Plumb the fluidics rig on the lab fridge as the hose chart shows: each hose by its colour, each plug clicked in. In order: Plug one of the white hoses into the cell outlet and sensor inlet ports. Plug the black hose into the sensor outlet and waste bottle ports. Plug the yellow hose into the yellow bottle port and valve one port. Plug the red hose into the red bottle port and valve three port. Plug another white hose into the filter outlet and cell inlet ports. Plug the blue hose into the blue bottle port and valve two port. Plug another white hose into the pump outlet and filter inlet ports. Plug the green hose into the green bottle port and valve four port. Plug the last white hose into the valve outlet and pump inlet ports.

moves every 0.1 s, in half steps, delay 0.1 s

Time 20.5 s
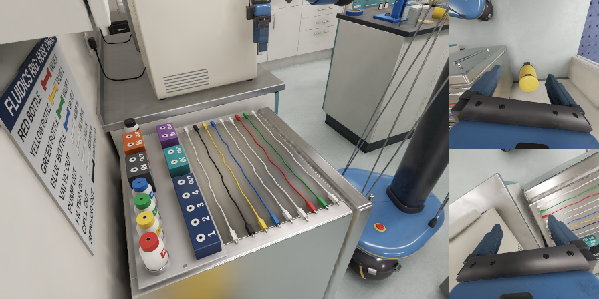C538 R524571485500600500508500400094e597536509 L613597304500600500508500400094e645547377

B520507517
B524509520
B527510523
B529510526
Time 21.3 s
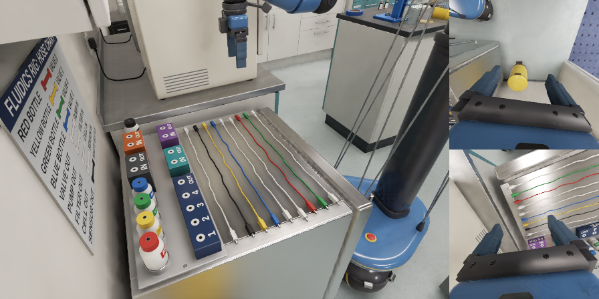C538 R500571449500600500523500403094e568536483 L616598283500600500523500403094e636547360

B531511527
B529511525
B526509523
B523508520
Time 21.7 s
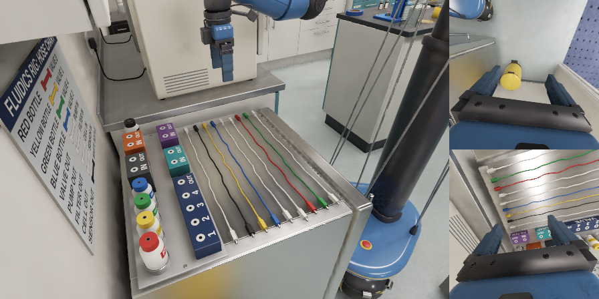C538 R491571430500600500530500405094e558536472 L618598273500600500530500405094e634547353

B518506516
L503496503 B514505512
B509503508
hold
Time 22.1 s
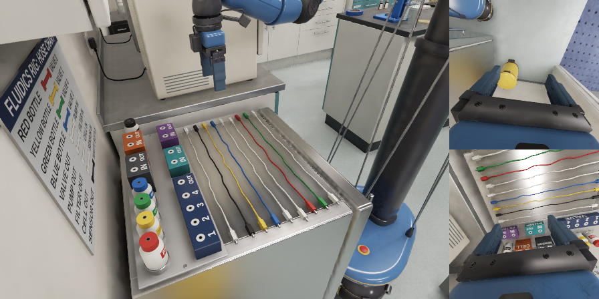C538 R486571418500600500534500406094e550536461 L621598267500600500534500406094e632547346

hold
hold
hold
hold
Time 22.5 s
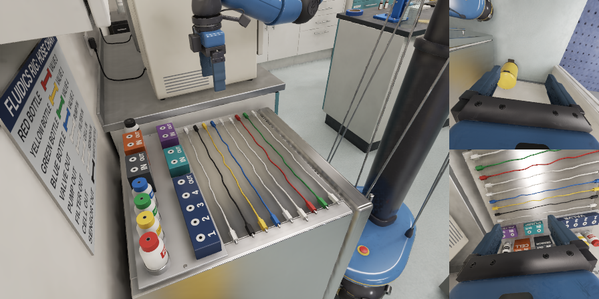C538 R487571418500600500534500406094e550536461 L621597268500600500534500406094e632547346

hold
R491500505503512506460 L465494518496488501460
R484498515502524511460 L432484538490476504460
R481498520505528512460 L417478549488472505460
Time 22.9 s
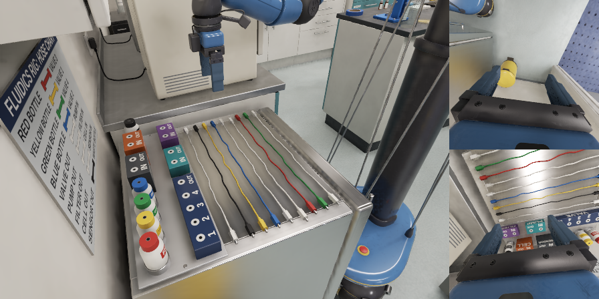C538 R485571419496600502526503403094e550537461 L613596271499600496543497410094e630550351

R479496522507530510500 L413476553488470505500
R478496520505530512460 L412478552488470508500
R477498519507530513460 L412480549488470508460
R478498517507530513471 L413482547488470505460
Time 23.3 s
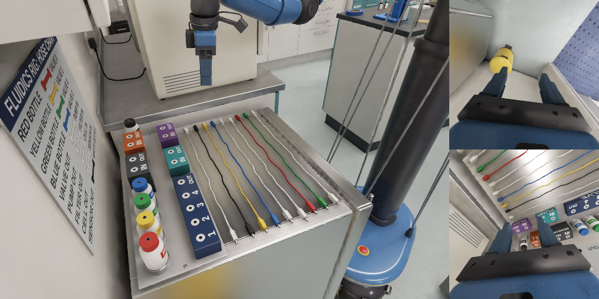C538 R480570424489599507505508400045e550537461 L596592282496599487561492421060e626554360

R480496516507530513500 L413480547488470505469
R479496519505530512500 L413480550488470508500
R479496519505530512500 L412478552488470508500
R481498520507530513500 L412478552488470505500
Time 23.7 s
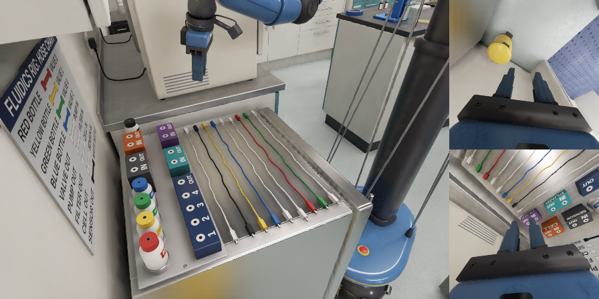C538 R476570427483597515481512403023e549536461 L577587292496597477578488438033e622556368

R479498519507528513500 L412480549488470505500
R479498519505528512500 L413480547488470508500
R479496519507530513500 L413480547488470508500
R479496519507530513500 L412480549490470507500
